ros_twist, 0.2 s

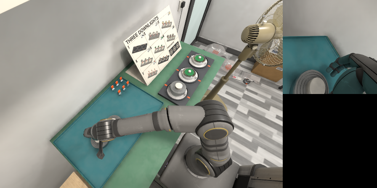R 507 221 76, 0 0 -100, 94 34 0, 51, tips 13 8 104, 20 71 106, 5 71 105. Base. Camera 234 185 688, 34 -38 -86, -80 -60 -5

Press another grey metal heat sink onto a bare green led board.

twist: {linear: {x: -0.002, y: 0.001, z: -0.007}, angular: {x: 0.00, y: 0.00, z: 0.00}}
gripper: {position: 0.051}
thumb: {thumb_x: 0.000, thumb_y: 0.000, thumb_z: 0.000}
index: {index_x: 0.000, index_y: 0.000, index_z: 0.000}
middle: {middle_x: 0.000, middle_y: 0.000, middle_z: 0.000}
cmd_vel: {linear: {x: 0.000, y: 0.000}, angular: {z: 0.00}}
